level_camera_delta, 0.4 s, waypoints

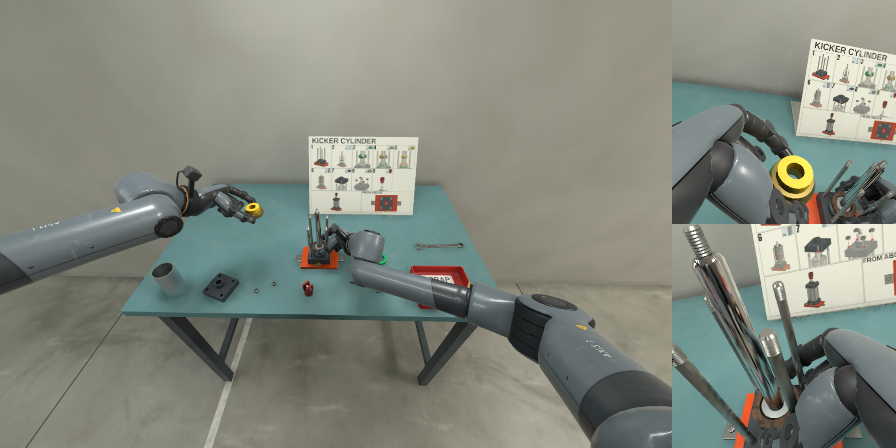R -46 572 525, -72 69 8, 23 13 96, 27, tips 16 17 124, 26 76 125, 6 44 67, -13 41 58. L -218 389 475, 72 69 7, 21 -11 -97, 25, tips 17 -19 124, 26 -76 125, 6 -45 63, -14 -43 56. Base. Head 0 42. Camera 634, 0 67 74, 100 0 0

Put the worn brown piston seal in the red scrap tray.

R501489500500500500485t502511498i499488498m500501497r500501499 L500499499500500500485t502487498i499513498m500500500r500500500 B500500500 E500500
